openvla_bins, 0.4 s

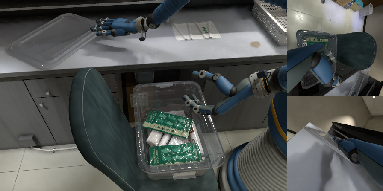R -186 -318 1426, -40 51 76, -85 -53 -9, 32, tips 93 165 119, 46 224 161, 8 222 182, -30 231 155. L 195 -32 908, -76 -40 51, 25 -91 -33, 74, tips 27 -25 198, 37 -125 199, 7 -125 199, -22 -127 194. Camera 1584, -1 -69 -72

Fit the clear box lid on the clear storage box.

100 107 167 127 132 133 53 128 128 128 128 128 128 128 128 128 128 128 128 128 128 128 128 128 128 125 128 128 128 128 128 128 128 128 128 128 128 128
